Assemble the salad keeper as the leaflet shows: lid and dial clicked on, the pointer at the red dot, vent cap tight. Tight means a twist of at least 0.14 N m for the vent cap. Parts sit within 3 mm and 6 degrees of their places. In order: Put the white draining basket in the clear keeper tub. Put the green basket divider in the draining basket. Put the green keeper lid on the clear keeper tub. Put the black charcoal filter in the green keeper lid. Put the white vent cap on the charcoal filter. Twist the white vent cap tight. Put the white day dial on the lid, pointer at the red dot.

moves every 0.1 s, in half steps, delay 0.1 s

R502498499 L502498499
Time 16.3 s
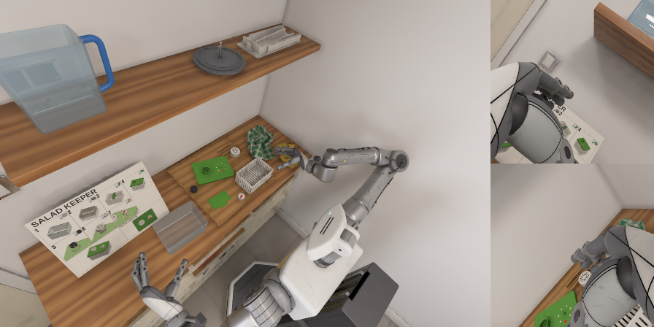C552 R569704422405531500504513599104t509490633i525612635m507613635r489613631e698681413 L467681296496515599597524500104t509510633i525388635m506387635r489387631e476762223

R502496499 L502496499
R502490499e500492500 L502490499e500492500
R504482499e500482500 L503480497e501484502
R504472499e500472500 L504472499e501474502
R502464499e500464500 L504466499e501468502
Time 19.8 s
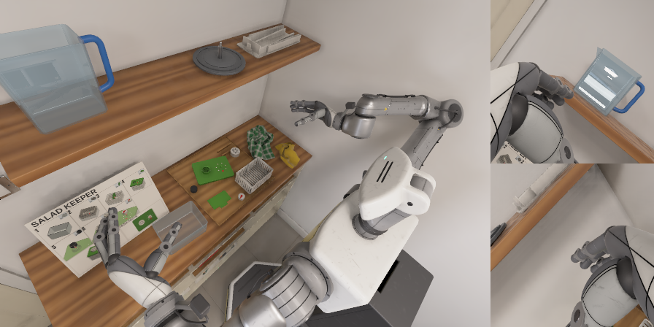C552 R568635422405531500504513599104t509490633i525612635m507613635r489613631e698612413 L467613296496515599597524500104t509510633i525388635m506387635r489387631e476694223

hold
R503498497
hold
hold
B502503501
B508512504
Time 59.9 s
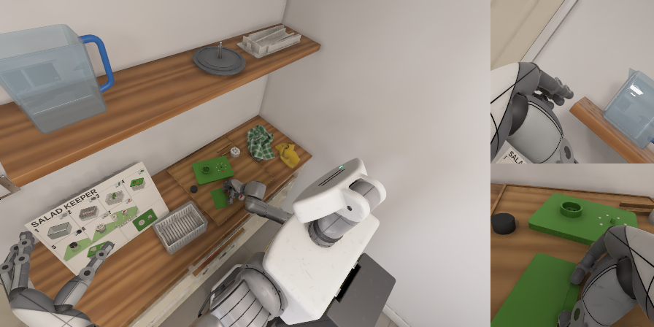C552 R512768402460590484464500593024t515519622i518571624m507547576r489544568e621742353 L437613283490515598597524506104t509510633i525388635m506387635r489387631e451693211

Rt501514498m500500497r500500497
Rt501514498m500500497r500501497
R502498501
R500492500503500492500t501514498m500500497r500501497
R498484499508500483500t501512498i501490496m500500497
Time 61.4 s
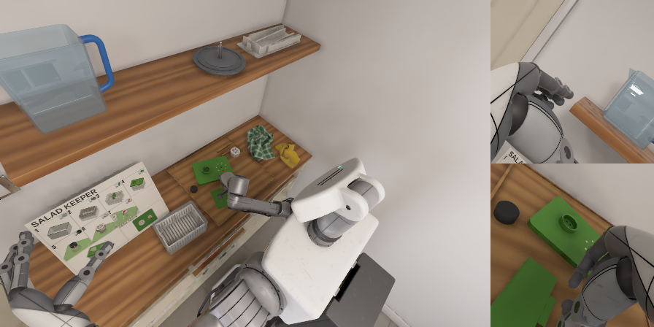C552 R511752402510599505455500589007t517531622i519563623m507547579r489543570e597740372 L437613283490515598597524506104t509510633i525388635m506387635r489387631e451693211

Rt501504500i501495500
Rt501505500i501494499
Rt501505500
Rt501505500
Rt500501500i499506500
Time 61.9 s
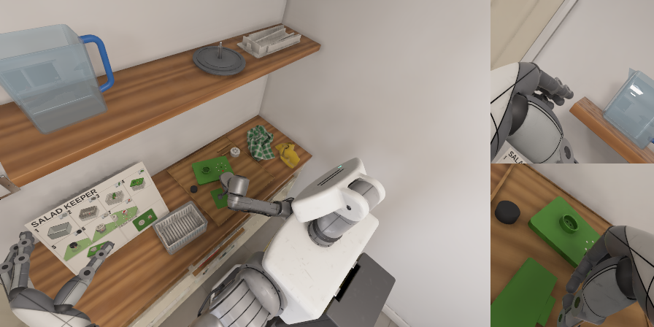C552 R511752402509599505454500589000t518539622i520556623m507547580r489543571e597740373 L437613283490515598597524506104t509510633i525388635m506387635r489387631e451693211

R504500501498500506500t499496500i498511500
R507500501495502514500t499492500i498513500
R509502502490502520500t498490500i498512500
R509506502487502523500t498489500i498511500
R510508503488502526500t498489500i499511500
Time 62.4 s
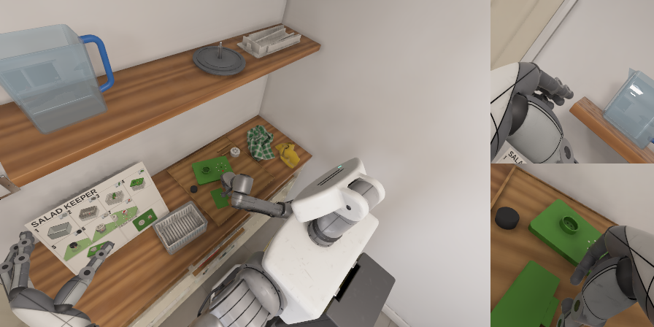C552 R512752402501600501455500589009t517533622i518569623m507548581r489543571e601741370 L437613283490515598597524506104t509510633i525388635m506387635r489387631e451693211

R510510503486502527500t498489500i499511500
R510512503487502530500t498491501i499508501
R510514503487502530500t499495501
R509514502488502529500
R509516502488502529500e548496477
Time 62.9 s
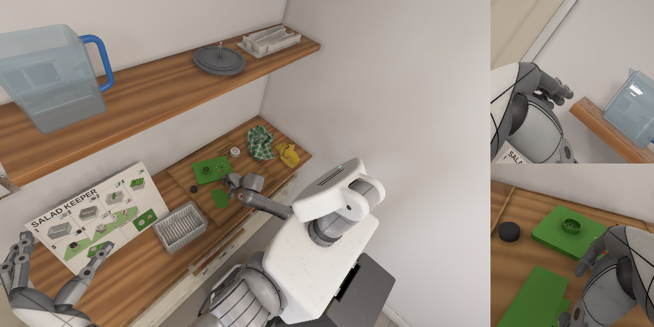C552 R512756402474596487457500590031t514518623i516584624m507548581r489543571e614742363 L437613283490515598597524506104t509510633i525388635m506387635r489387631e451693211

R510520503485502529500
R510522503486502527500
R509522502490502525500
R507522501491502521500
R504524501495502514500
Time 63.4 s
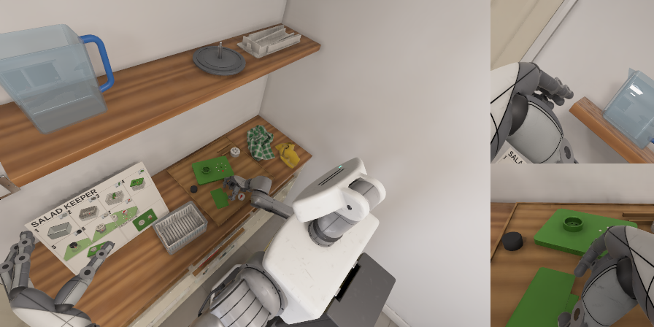C552 R513760402453586478458500591032t514518623i516584624m507548581r489543571e626741357 L437613283490515598597524506104t509510633i525388635m506387635r489387631e451693211

R504528501498502506500
R503528500
R503526500
R503516500
hold
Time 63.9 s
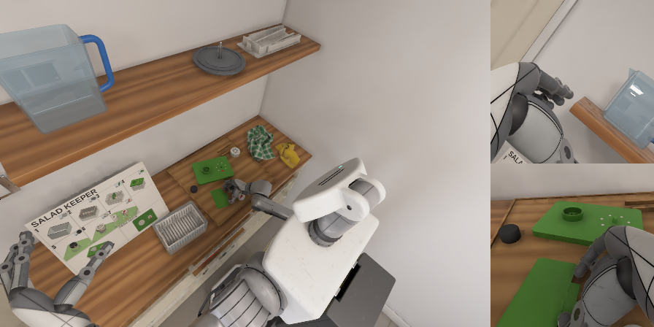C552 R513767402448582476459500591032t514518623i516584624m507548581r489543571e628741353 L437613283490515598597524506104t509510633i525388635m506387635r489387631e451693211

hold
Rt500499501
Rt500502500i500498499
Rt501505499i501495499
R503500502
Rt501504500i501496500
Ri500495500
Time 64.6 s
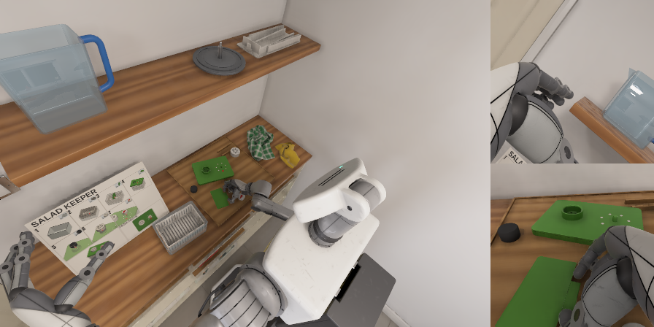C552 R513768402448582476459501591027t515521622i517581623m507548581r489543571e628741353 L437613283490515598597524506104t509510633i525388635m506387635r489387631e451693211

Ri500495500
Rt500503500i500495500
Rt501504500i500498500
Rt500504499i500496499m500500499
R503500500t500508498i501491497m500500496r500500497
R503502500t501512497i502487495
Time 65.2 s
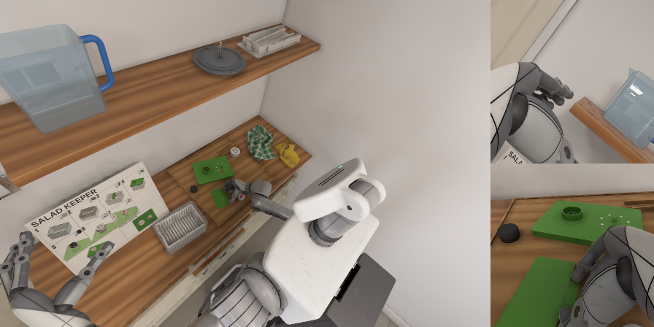C552 R513768402448582476459500591022t515523623i517575624m507548581r489543571e628741353 L437613283490515598597524506104t509510633i525388635m506387635r489387631e451693211

R503504500t501512497m500500497r500500497
Rt501513497m500500497r500500497
Rt501513497m500500497r500500497
Rt501513497m500500497r500500497
Rt501513497m500500497r500501497
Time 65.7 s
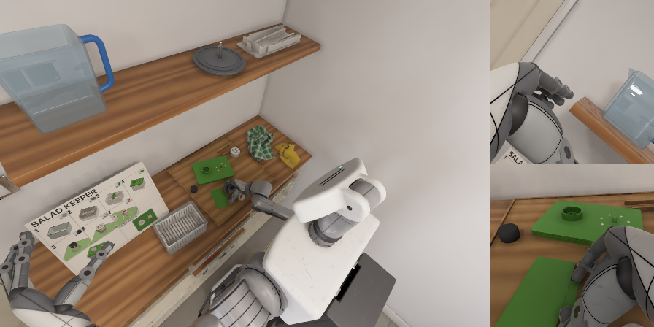C552 R513768402448582476459500591022t515523622i517575624m507548574r489543566e628741352 L437613283490515598597524506104t509510633i525388635m506387635r489387631e451693211

Rt501513497i502486495m500500497r500501497
Rt501513497m500500497r500501497
Rt501513497m500500497r500501498
R503498500t501513497m500500497
R501494498503500492500t501513497m500501498r500502499
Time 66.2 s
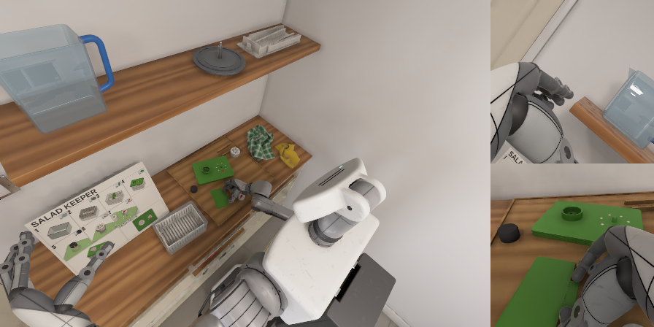C552 R513768402448582476459500591022t515523622i517575624m507548570r489545562e628741352 L437613283490515598597524506104t509510633i525388635m506387635r489387631e451693211

R498486499508500483500t501513497
R498476499511500476500t501513497
R497470498513500470500t501513497
R495468496514500465500t501513497
R495468496515500464500t501513497i502487495
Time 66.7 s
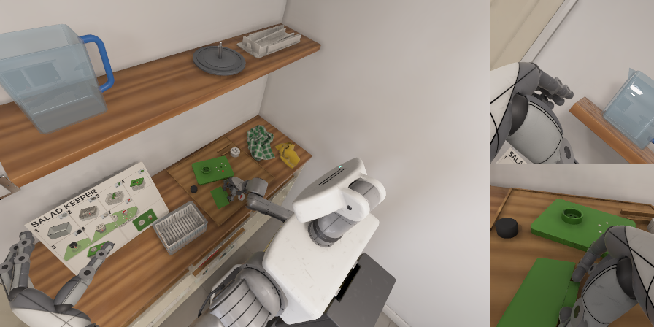C552 R513763402465592485459500591022t515523622i517575624m507549568r489546561e622742355 L437613283490515598597524506104t509510633i525388635m506387635r489387631e451693211

R497468498515498464500t501513497
R495468496515498464500t501513497e436498544
R495470496515500464500t501513497e434492555
R497470498515498464500t501513497e434490553
R497468498516490467500t501513497
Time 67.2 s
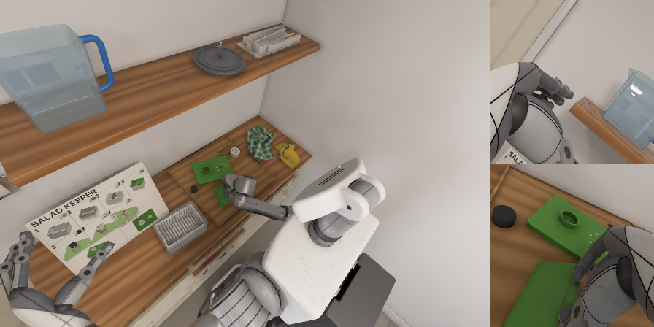C552 R513755402497600499459500591022t515523623i517575624m507549568r489546561e606742366 L437613283490515598597524506104t509510633i525388635m506387635r489387631e451693211

R495466496513482470500t501513497
R495468494511474476500t501513497
R495472491511468483500t501513497
R493476487509466489500t501513497
R491476485505464494500t501513497
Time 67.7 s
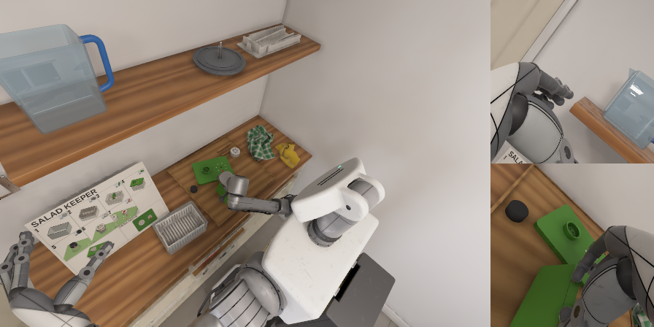C552 R511747401517598514440499580022t515523623i517575624m507549568r489546561e596739376 L437613283490515598597524506104t509510633i525388635m506387635r489387631e451693211

R491478485504462495500t501513497
R489478484504462495500t501513497e502486537
R489478484505464496500t501513497
R489478484505464496500t501513497
R489478484505462496500t501513497
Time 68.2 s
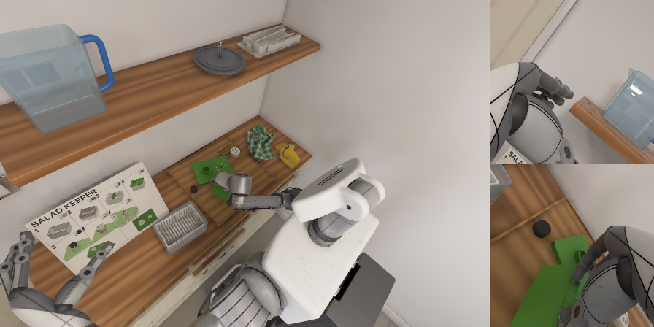C552 R508742397516596525416499555022t515523623i517575624m507549568r489546561e596736385 L437613283490515598597524506104t509510633i525388635m506387635r489387631e451693211

R491478483505462496500t501513497
R491478483506464499500t501513497
R491478483506464499500t501513497
R489478481506462499500t501513497
R489480481506462499500t501513497
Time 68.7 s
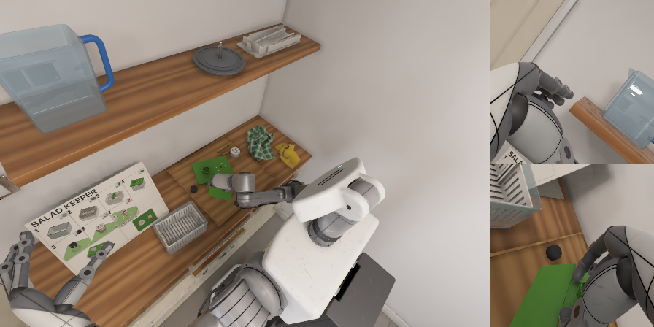C552 R504736393508593535403500523022t515523623i517575624m507549568r489546561e597732393 L437613283490515598597524506104t509510633i525388635m506387635r489387631e451693211

R489480481504464501500t501513497
R489480481504464501500t501513497e501476538
R489480481504462501500t501513497
R488480483504462501500t501513497
R489480481505462504500t501513497
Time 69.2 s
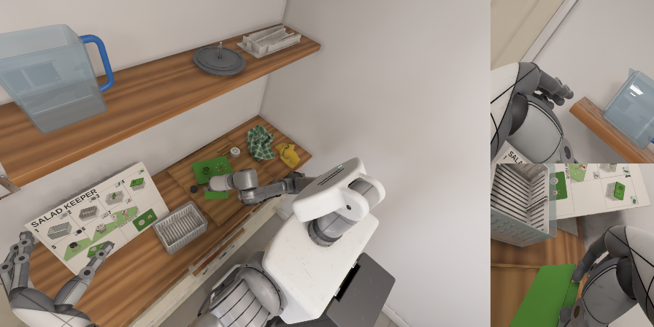C552 R500731388495591541401500487022t515523623i517575624m507549568r489546561e597726402 L437613283490515598597524506104t509510633i525388635m506387635r489387631e451693211

R488482480505462504500t501513497
R488482480503462502500t501513497
R488482483503464502500t501513497
R486482482503464502500t501513497
R488484480502462504500t501513497
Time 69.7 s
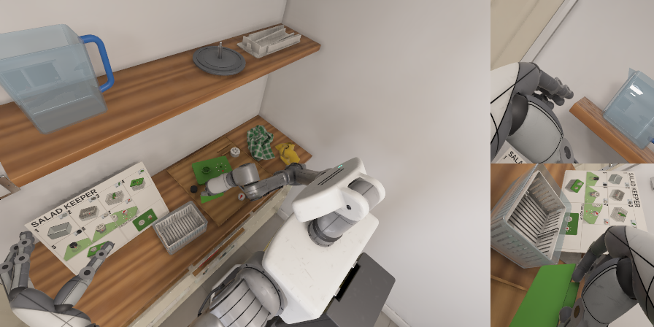C552 R495726383478589541411499454022t515523623i517575624m507549568r489546561e596719411 L437613283490515598597524506104t509510633i525388635m506387635r489387631e451693211

R488484480502462504500t501513497
R486484482502462504500t501513497
R485484481502462504500t501513497
R485486481502462504500t501513497
R483486479501462506500t501513497
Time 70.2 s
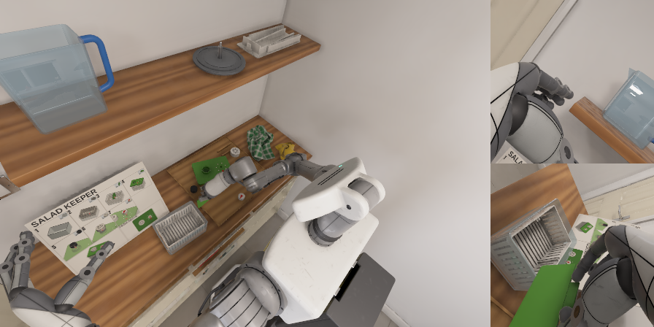C552 R490722377462586533433499426022t515523623i517575624m507549568r489546561e594710420 L437613283490515598597524506104t509510633i525388635m506387635r489387631e451693211

R483486482501462506500t501513497
R483488482501462506500t501513497
R483488479499462504500t501513497
R482490481499462504500t501513497
R480492480499464504500t501513497
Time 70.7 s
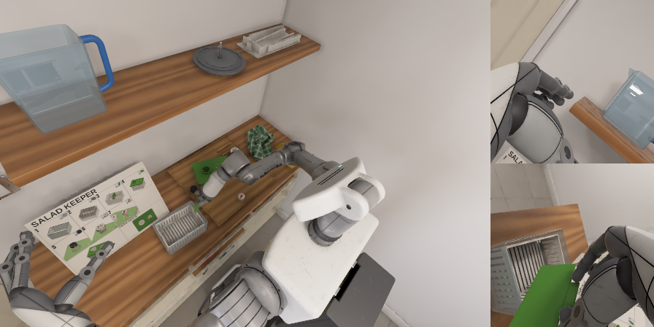C552 R484720371450584521460499408022t515523623i517575624m507549568r489546561e590699428 L437613283490515598597524506104t509510633i525388635m506387635r489387631e451693211

R480492480500464503500t501513497e465462516
R480492480500462503500t501513497e462462513
R480494480498462503500t501513497
R479496478498462503500t501513497
R479498478498462503500t501513497
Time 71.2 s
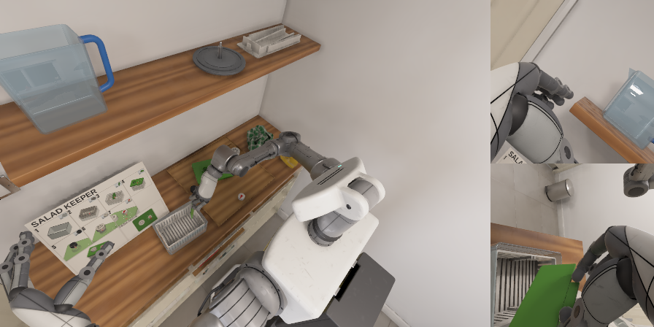C552 R478718364443582500498498400022t515523623i517575624m507549568r489546561e581689432 L437613283490515598597524506104t509510633i525388635m506387635r489387631e451693211

R479500478499462502500t501513497
R477502477499462502500t501513497
R478504476499462502500t501513497
R478510476499462502500t501513497
R477514477500462500500t501513497
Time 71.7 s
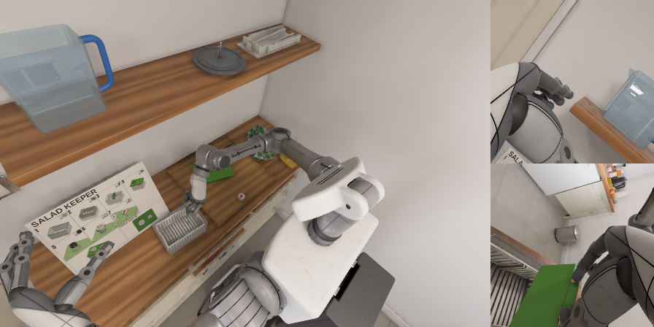C552 R471719357445581478533497406022t515523623i517575624m507549568r489546561e567683430 L437613283490515598597524506104t509510633i525388635m506387635r489387631e451693211

R476518479500464500500t501513497
R479522478500466500500t501513497
R483522482503474500500t501513497
R489518489503482500500t501513497
R498508493500490500500t501513497
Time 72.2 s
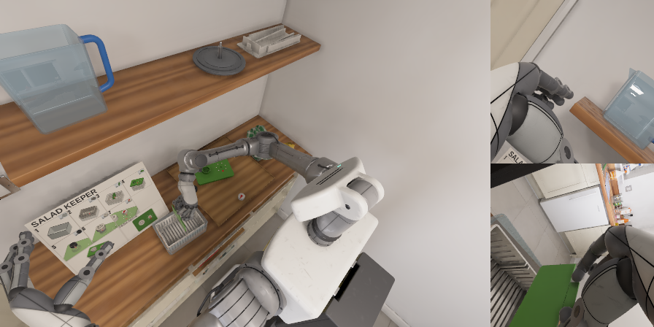C552 R465725351454581463560497420022t515523623i517575624m507549568r489546561e552684422 L437613283490516598597524506104t509510633i525388635m506387635r489387631e451693211

Rt501513497
R504498501t501513497
Rt501513497
Rt501513497
Rt501513497
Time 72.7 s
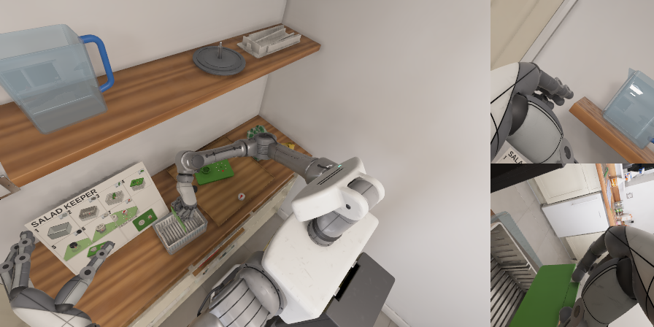C552 R465726351455581462562497422022t515523623i517575624m507549568r489546561e549684420 L437613283490515598597524506104t509510633i525388635m506387635r489387631e451693211

Rt501513497
R504498501t501513497
Rt501513497
Rt501513497
Rt501513497
Rt501513497
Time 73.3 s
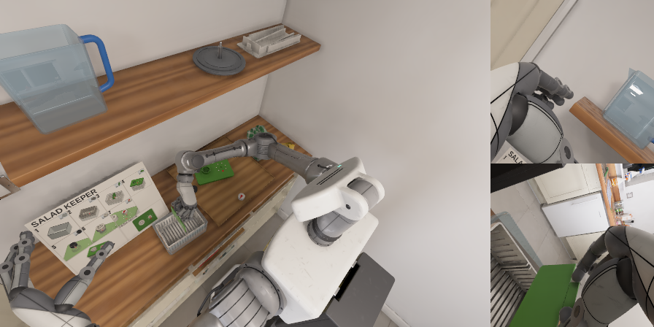C552 R465726351455581462562497422022t515523623i517575624m507549568r489546561e550684421 L437613283490515598597524506104t509510633i525388635m506387635r489387631e451693211

R506504502t501513497
R509514507496500502500t501513497
R509522507495500504500t501513497
R508524503t501513497
R504516501t501513497
Rt501513497
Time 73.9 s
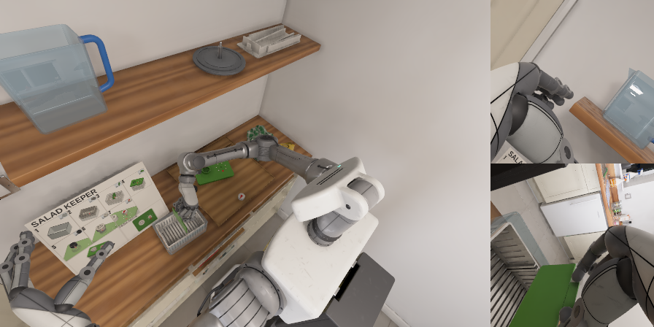C552 R466730352454579460562496422022t515523623i517575624m507549568r489546561e552687420 L437613283490515598597524506104t509510633i525388635m506387635r489387631e451693211

R503500500t501513497
Rt501513497
Rt501513497
R503502500t501513497
R503508500498498499500t501513497
